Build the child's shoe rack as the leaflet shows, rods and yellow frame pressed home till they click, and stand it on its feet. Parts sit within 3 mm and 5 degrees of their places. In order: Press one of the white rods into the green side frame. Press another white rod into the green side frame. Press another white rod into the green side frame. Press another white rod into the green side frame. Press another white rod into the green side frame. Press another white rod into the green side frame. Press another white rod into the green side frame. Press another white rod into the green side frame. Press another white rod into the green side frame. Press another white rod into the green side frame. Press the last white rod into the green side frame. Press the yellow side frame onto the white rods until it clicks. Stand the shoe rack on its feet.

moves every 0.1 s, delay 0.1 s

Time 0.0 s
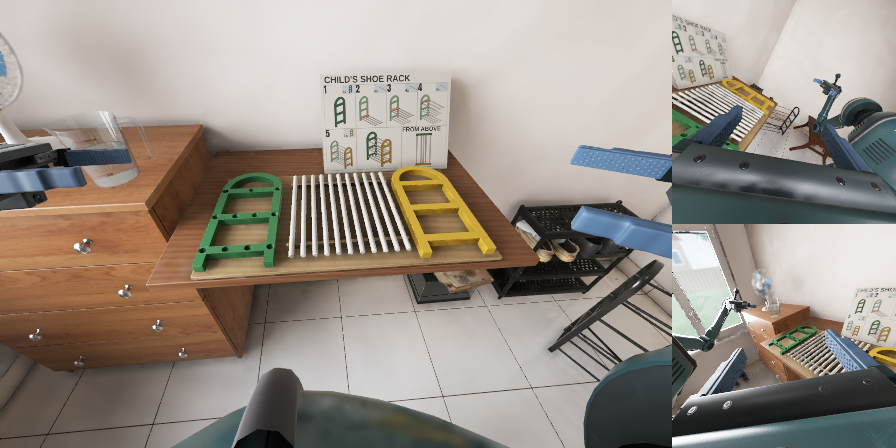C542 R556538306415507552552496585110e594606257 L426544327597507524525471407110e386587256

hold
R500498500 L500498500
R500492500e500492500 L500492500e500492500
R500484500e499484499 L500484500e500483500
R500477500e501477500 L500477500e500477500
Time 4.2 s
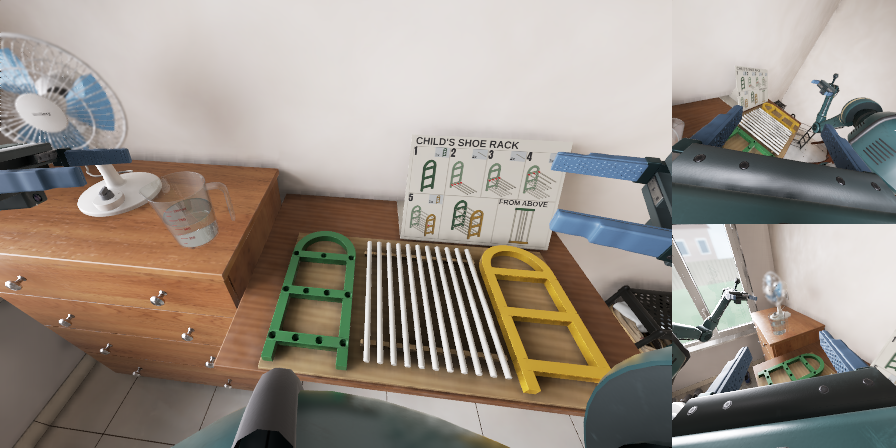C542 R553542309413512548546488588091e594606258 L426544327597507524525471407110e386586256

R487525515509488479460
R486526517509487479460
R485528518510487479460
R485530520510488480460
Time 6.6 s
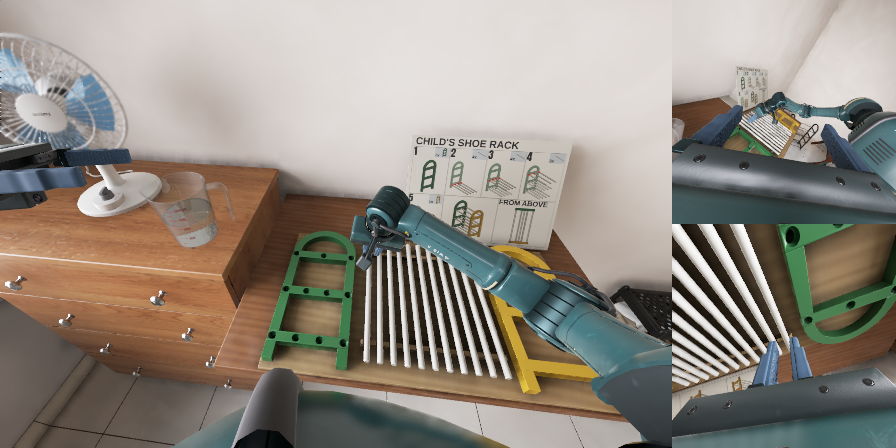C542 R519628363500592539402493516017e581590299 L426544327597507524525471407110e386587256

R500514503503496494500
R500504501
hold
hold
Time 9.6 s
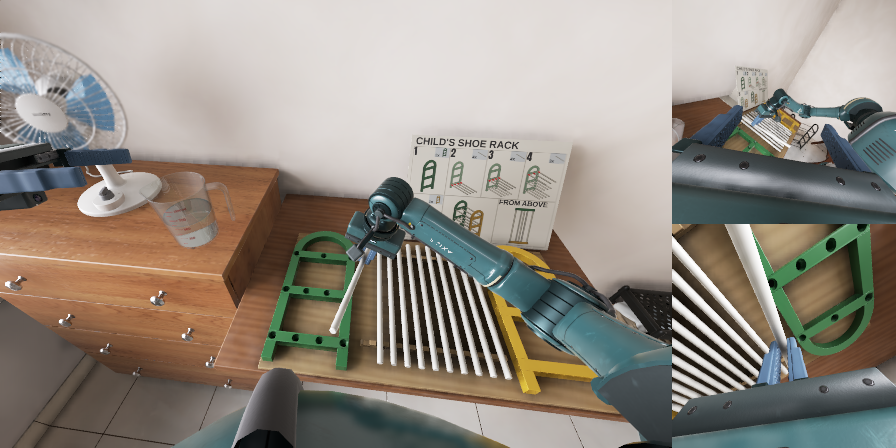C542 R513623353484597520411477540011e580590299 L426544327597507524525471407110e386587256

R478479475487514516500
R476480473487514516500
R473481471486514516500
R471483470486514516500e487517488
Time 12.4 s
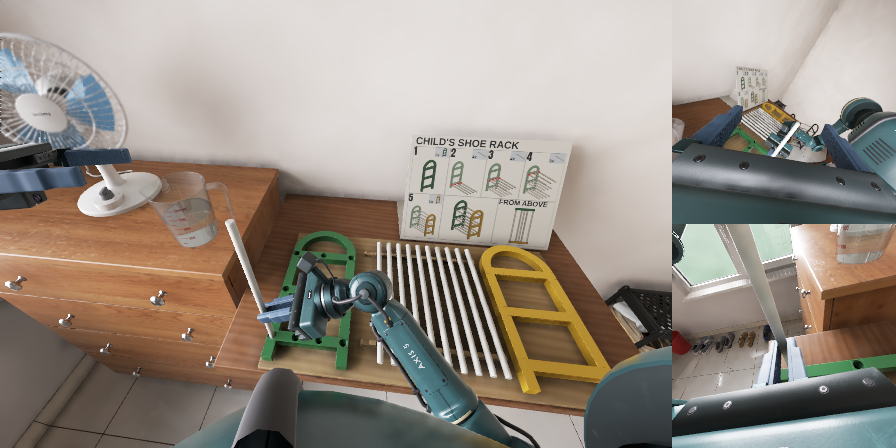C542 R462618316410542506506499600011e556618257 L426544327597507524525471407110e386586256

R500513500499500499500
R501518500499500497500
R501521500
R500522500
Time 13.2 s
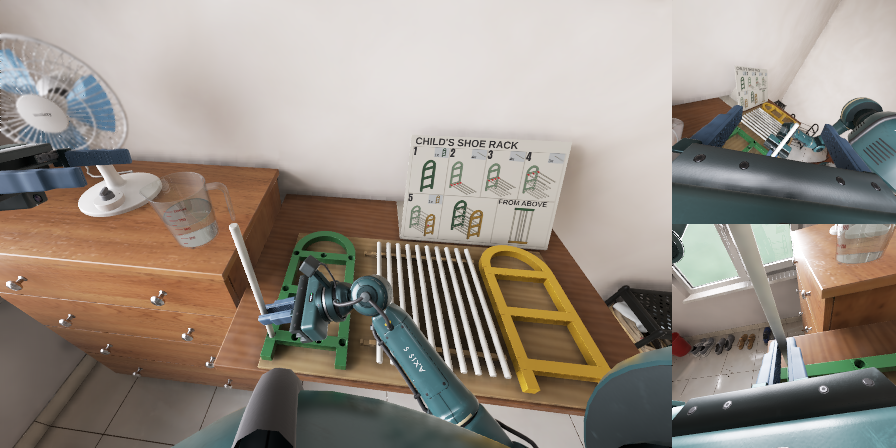C542 R462619316409540506506499600011e556618256 L426544327597507524525471407110e386587256

R500496501499500499500
R500494500
hold
R500498500
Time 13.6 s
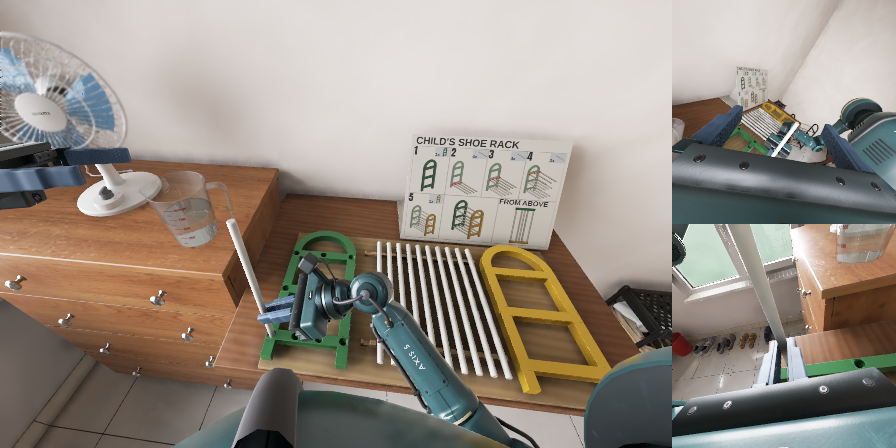C542 R462617315409541505506500600011e556618256 L426544327597507524525471407110e386586256

hold
hold
R500503500
R500506500501500500516
hold
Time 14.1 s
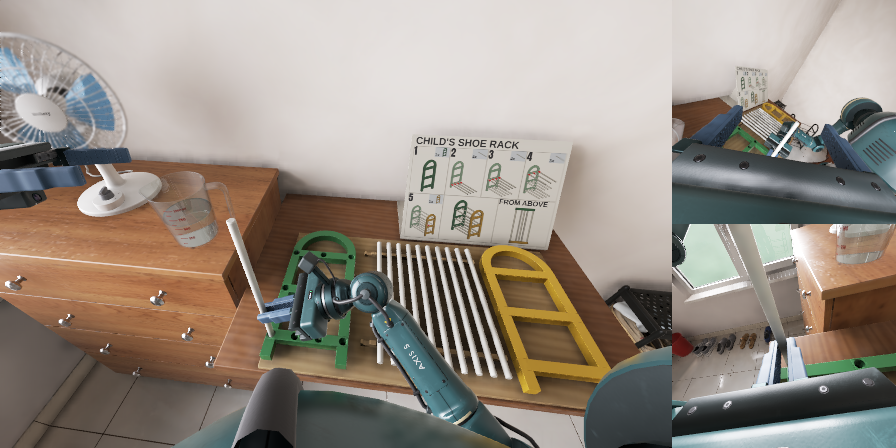C542 R462618316409541505506500600011e556618256 L426544327597507524525471407110e386586256

hold
R500501500
R502501500500499499500
R509499500502497497500
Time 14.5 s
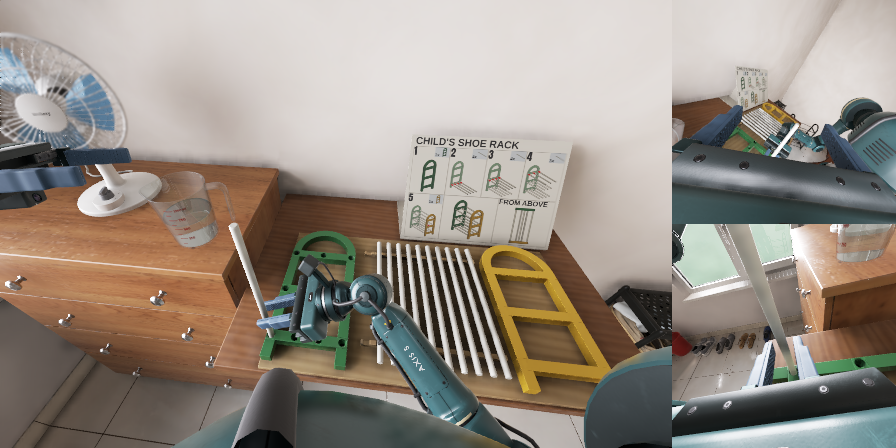C542 R462619316409541506506500600027e556618256 L426544327597507524525471407110e386586256

R517498501506494493500e511498510
R523498503510490489500
R525498505512487486500
R526499507513486484500
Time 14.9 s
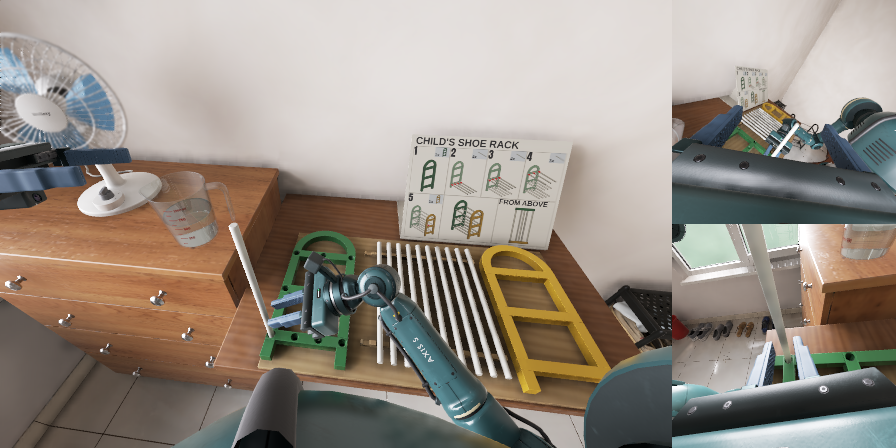C542 R468618316413549502497491600027e560617260 L426544327597507524525471407110e386586256

R527500510513485484500
R529501513513485484500
R531501517514485484491e515484529
R532501519514485484500e513484528
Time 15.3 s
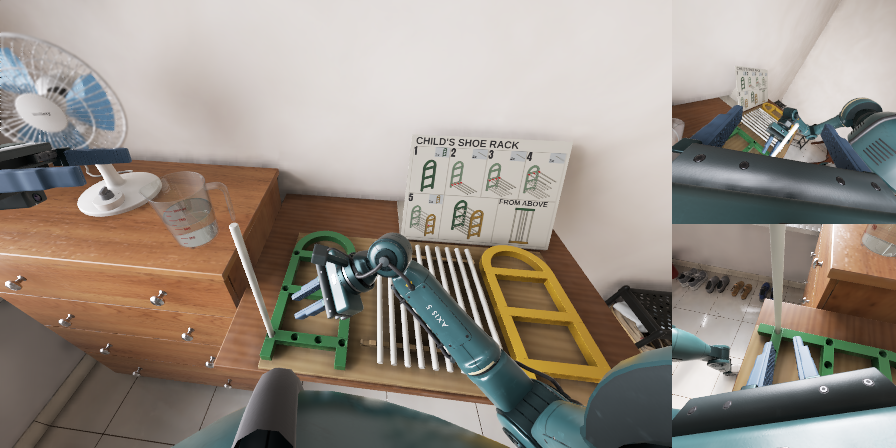C542 R480618320427568496473476593027e569612274 L426544327597507524525471407110e386586256

R532501521513486484500e514482527
R532503523513486484500e514481525
R533503525513486484500e514480523
R533504527513486484500e513481520
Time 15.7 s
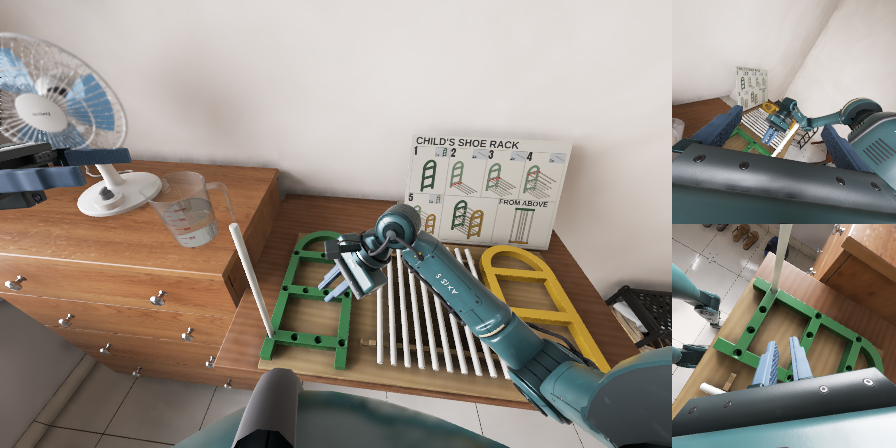C542 R493620329446584498447468579018e575604285 L426544327597507524525471407110e386586256

R532505528514485483500e512482518
R530506528514485484500e511483516
R530506527514486484500e510484513
R528507526513486484500
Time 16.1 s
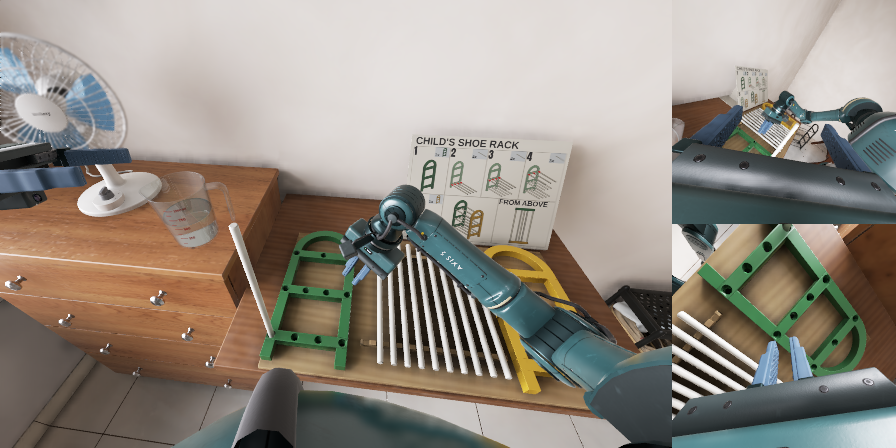C542 R507622340467594507425469558018e580597293 L426544327597507524525471407110e386586256

R525508525513486484500
R523509525514486484500
R521510523514486484500
R518511520514486484500
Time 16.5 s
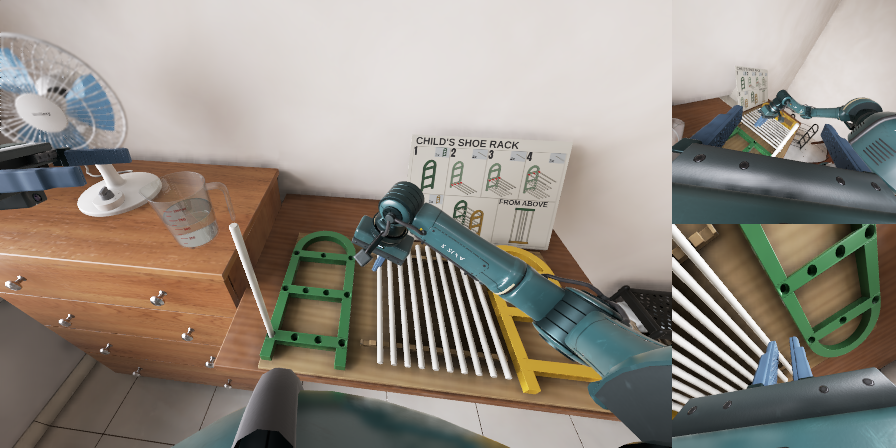C542 R518625351487597522409480536018e584591297 L426544327597507524525471407110e386586256

R515513517513486484500
R511515513511488487500
R508516510508492491500
R504511504504496495500
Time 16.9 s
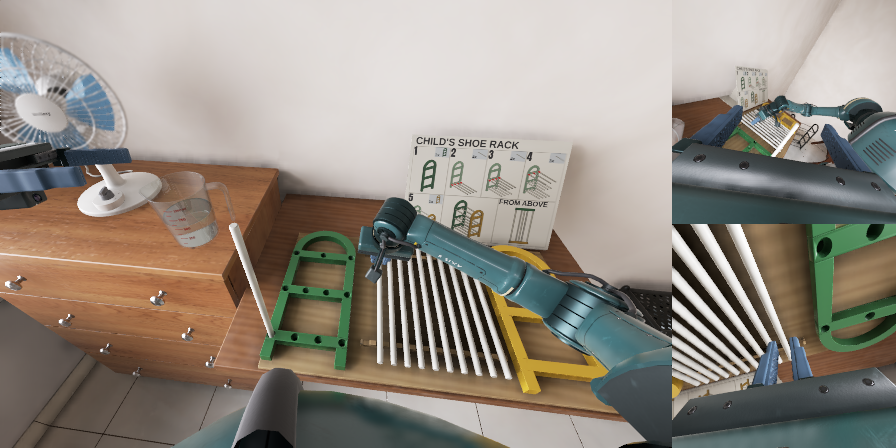C542 R524631359502592538401496514018e586588297 L426544327597507524525471407110e386586256

R501504501
hold
hold
R500508500e498505496
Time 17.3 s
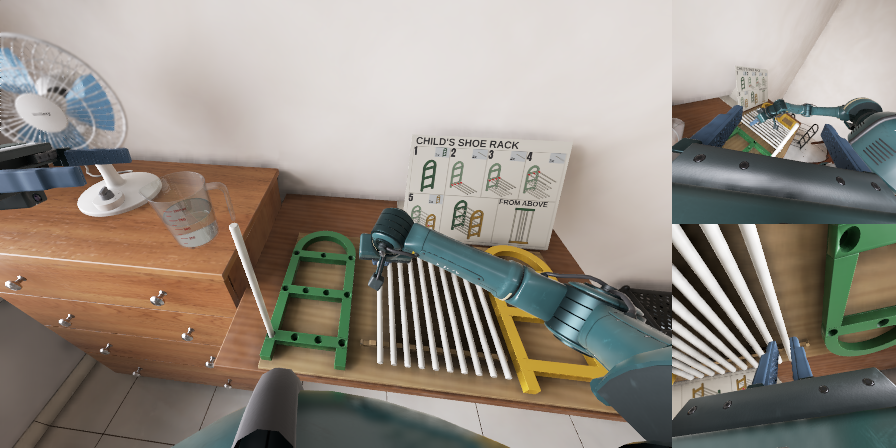C542 R525634360505591542401500511018e587589297 L426544327597507524525471407110e386586256

R500517500
R500520499
R500517500
R500512500
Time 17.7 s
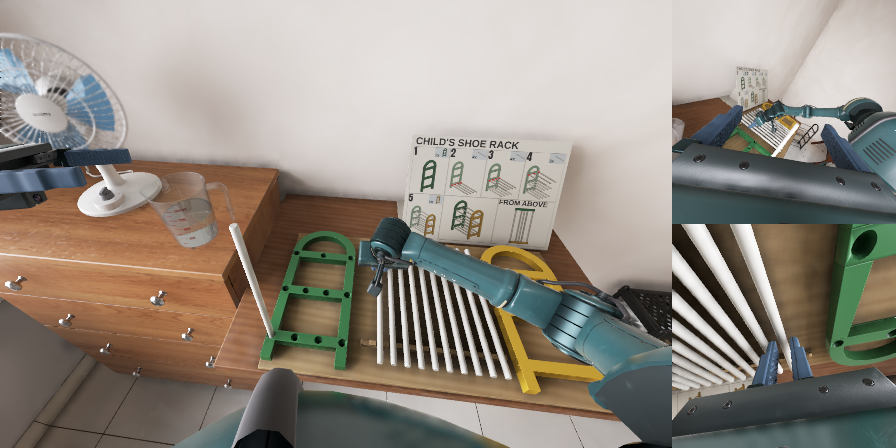C542 R525640360504591542401500511018e586591296 L426544327597507524525471407110e386587256

R500508500
hold
hold
R500500499500500500483
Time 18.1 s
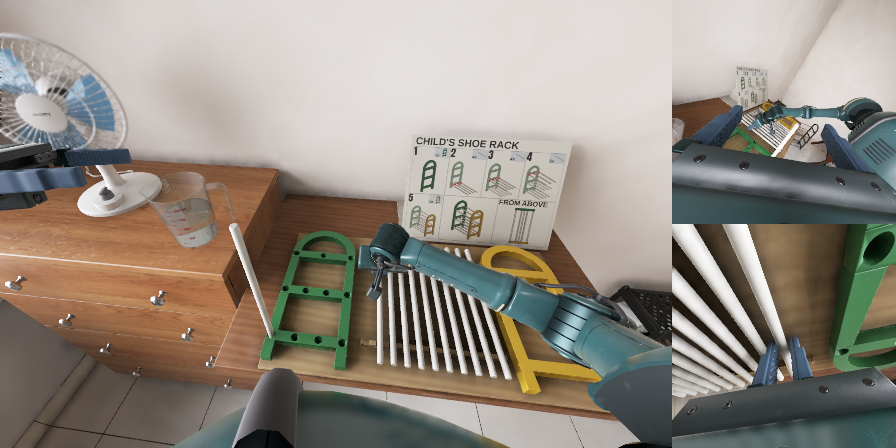C542 R525643360504591542401500511018e585592295 L426544327597507524525471407110e386587256

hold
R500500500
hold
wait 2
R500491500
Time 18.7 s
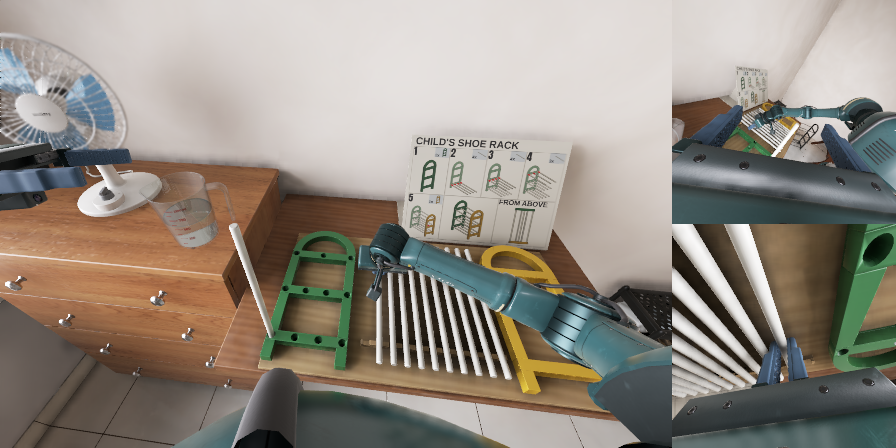C542 R525643360504591542401500511011e585592295 L426544327597507524525471407110e386587256

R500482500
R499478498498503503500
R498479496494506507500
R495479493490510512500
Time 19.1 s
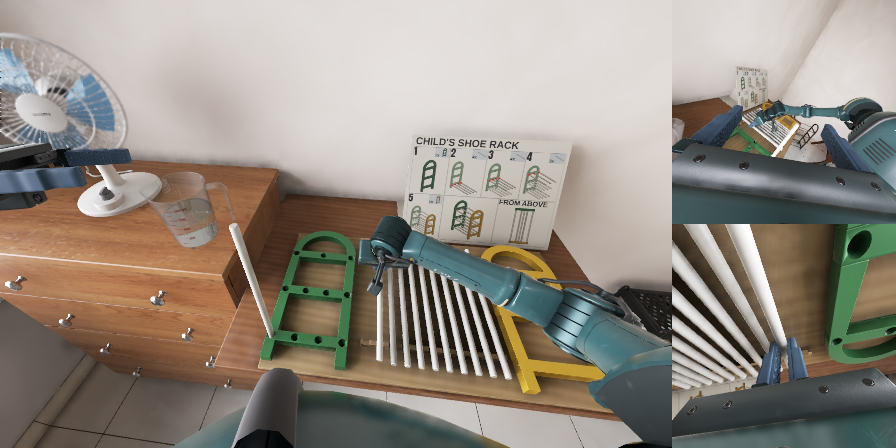C542 R525637359504591541401498512012e586590296 L426544327597507524525471407110e386587256

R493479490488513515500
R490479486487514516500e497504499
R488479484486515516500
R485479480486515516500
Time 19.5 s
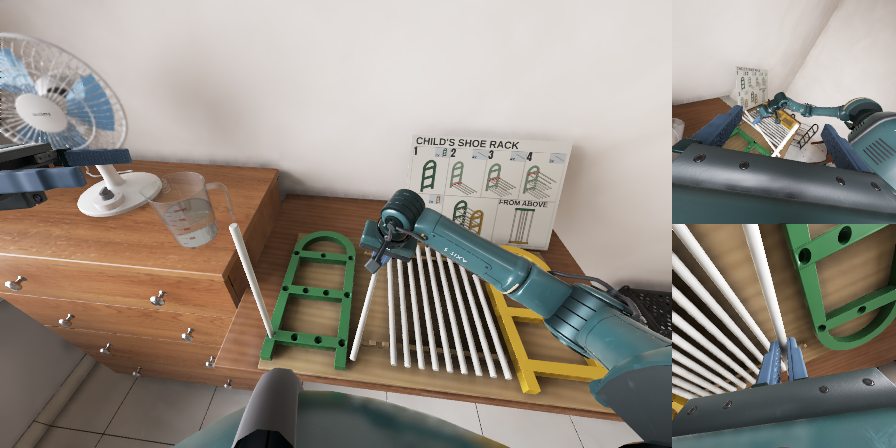C542 R523628355491596526406483530011e586589296 L426544327597507524525471407110e386587256

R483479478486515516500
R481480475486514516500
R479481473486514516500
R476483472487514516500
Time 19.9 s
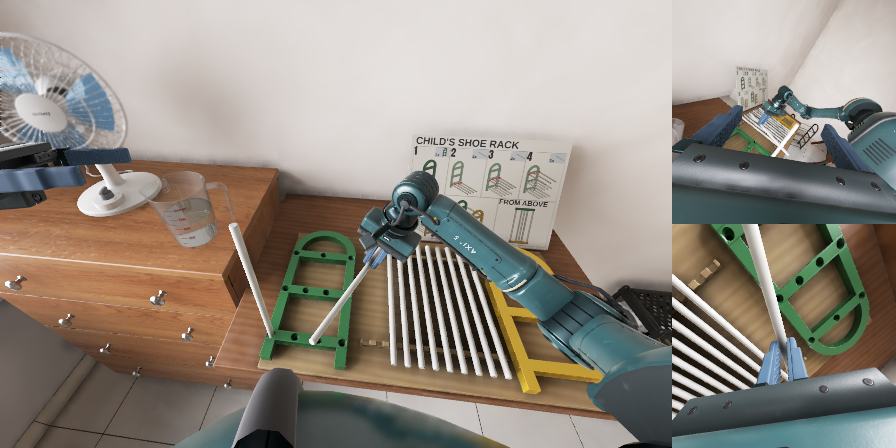C542 R515618345469595508423470557011e585593294 L426544327597507524525471407110e386586256

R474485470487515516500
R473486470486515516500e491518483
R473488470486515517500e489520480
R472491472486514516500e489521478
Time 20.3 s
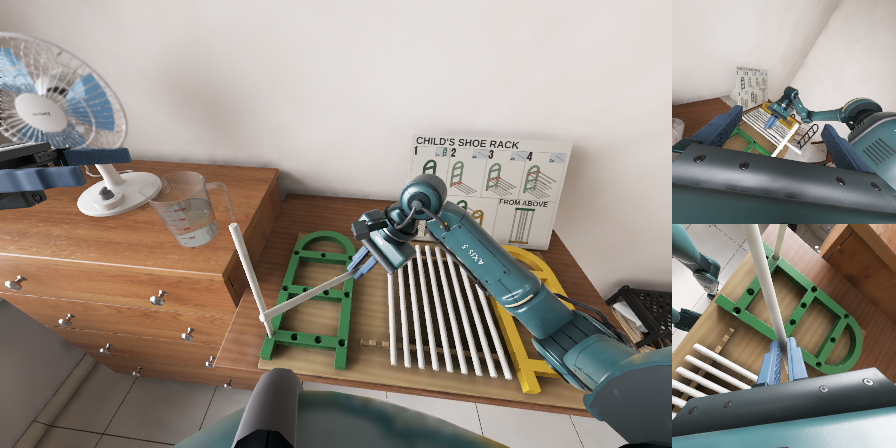C542 R505612334451587500443468575011e582598290 L426544327597507524525471407110e386586256

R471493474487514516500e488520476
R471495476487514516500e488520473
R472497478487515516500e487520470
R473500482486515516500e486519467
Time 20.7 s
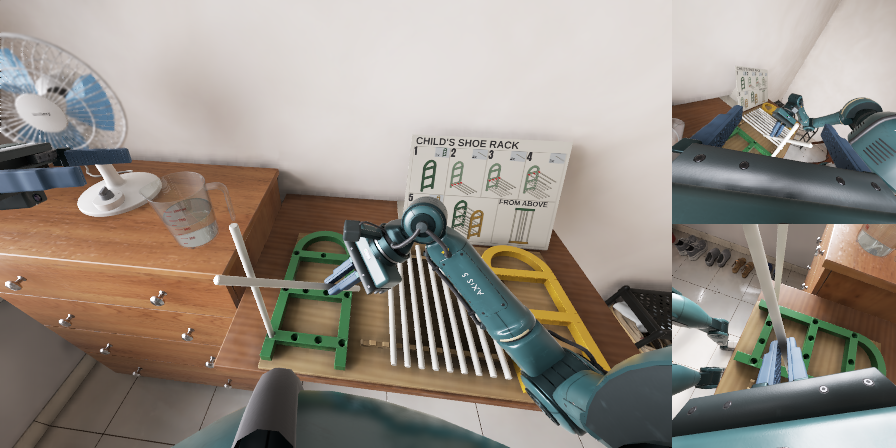C542 R493608322431573496468474591011e577607279 L426544327597507524525471407110e386586256

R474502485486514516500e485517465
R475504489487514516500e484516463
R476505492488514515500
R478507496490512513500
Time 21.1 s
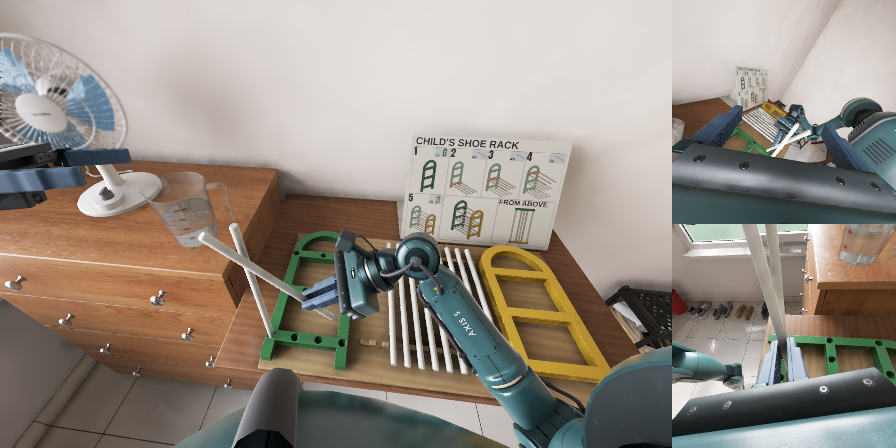C542 R482609316416554500493489599011e571614265 L426544327597507524525471407110e386587256

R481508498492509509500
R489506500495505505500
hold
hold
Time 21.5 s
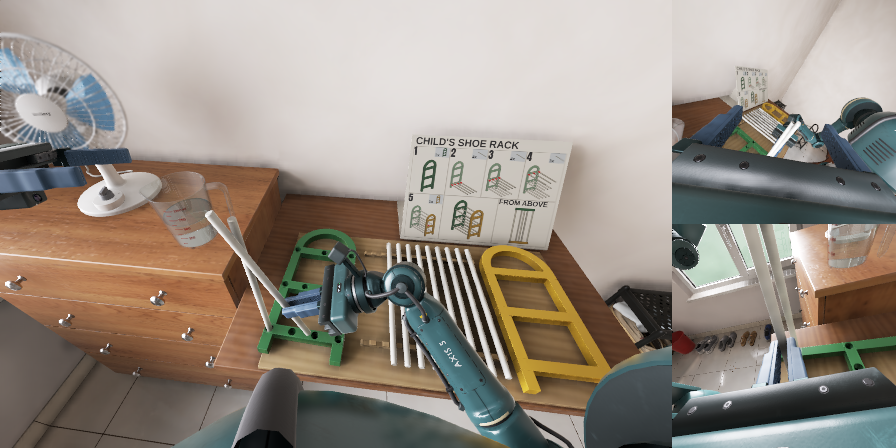C542 R474611315409542506507501600011e565617256 L426544327597507524525471407110e386586256

hold
hold
R501491499500500507500
R502482498500500515500
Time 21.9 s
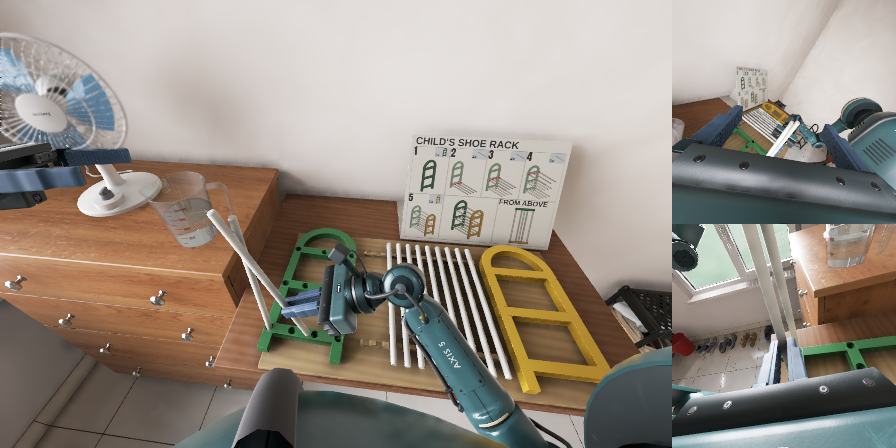C542 R475610315408538506507501600011e565617255 L426544327597507524525471407110e386586256

R503478497500500519500
R503479497500500518500
R502487499500500511500
hold
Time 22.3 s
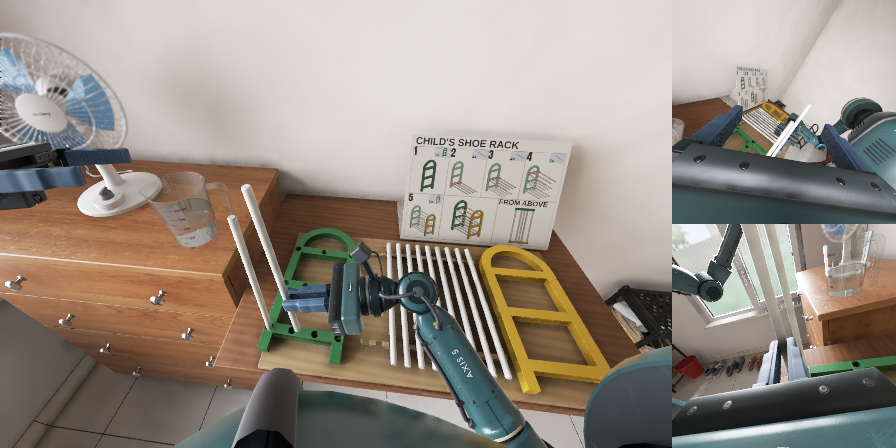C542 R476602314402517506507503600011e565618250 L426544327597507524525471407110e386586256

hold
R500500500
R500502501
R497511505501500501500
R494520510501500503500e490501500
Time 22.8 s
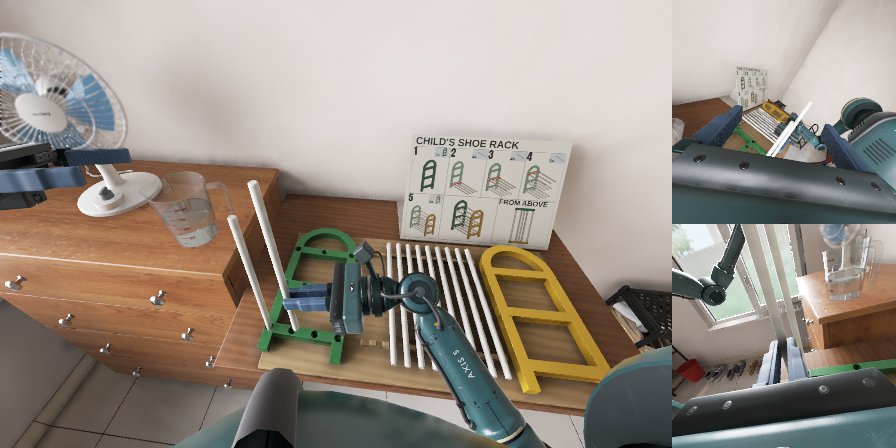C542 R476603314401516506507503600011e565618249 L426544327597507524525471407110e386586256

R492525513500500504500e487502501
R493525513500500503500e489501503
R496516508
hold
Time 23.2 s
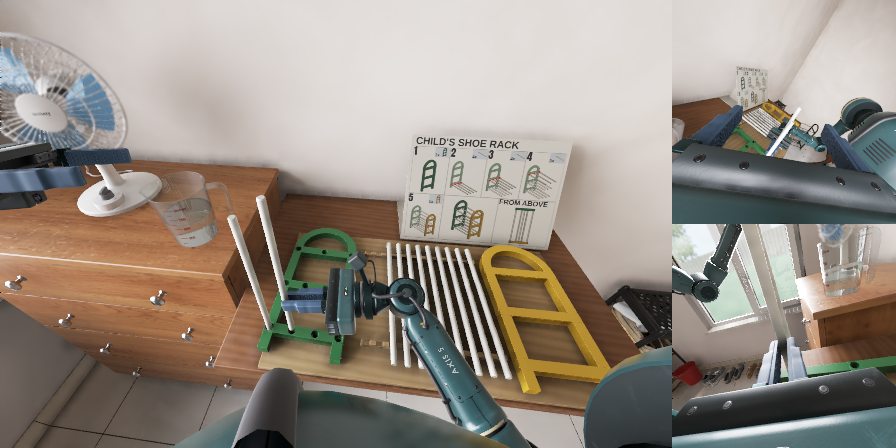C542 R473612319401511506506503600011e561618250 L426544327597507524525471407110e386586256

R500500500500500500500
hold
hold
R500506500
R500512501
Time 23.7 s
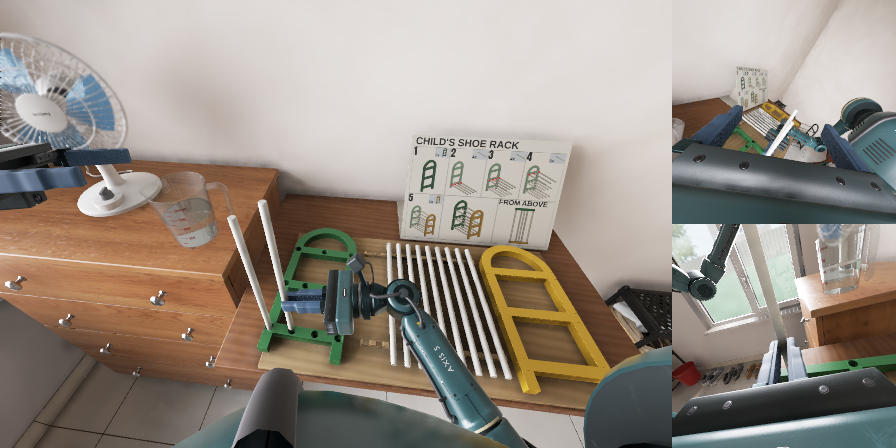C542 R473613320401511506506503600011e560618250 L426544327597507524525471407110e386586256

R500512501
R500515501500500499500
R499518501
R500521501
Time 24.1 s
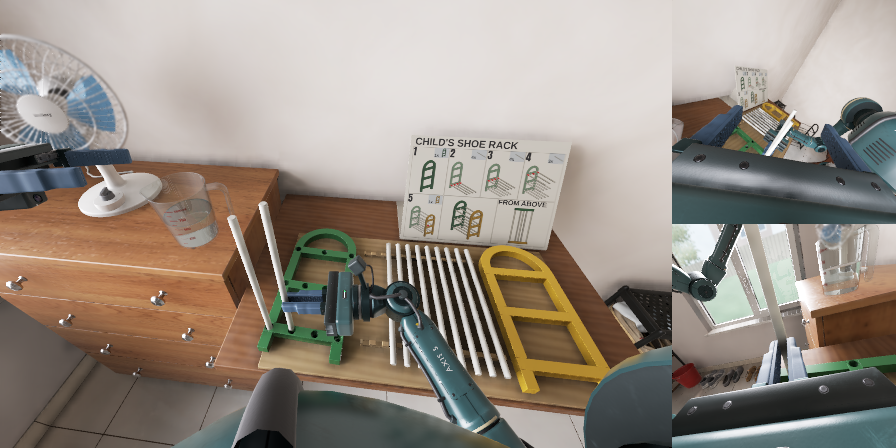C542 R472614320400508506506502600011e560618251 L426544327597507524525471407110e385587256

hold
hold
hold
R501507501500500497500
R501498500500500500500
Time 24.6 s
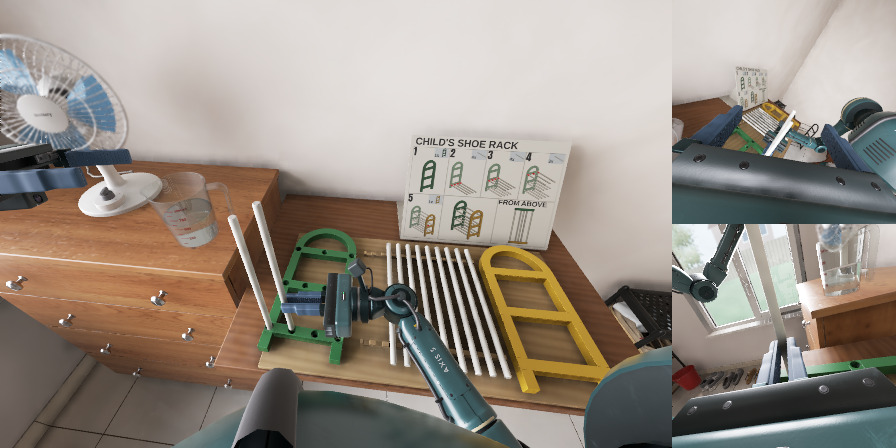C542 R472615321400506505506502600011e559619250 L426544327597507524525471407110e386587256

R502493497502500502500
R504491494503501504500
R504495495502501503500
R502498498501500502500
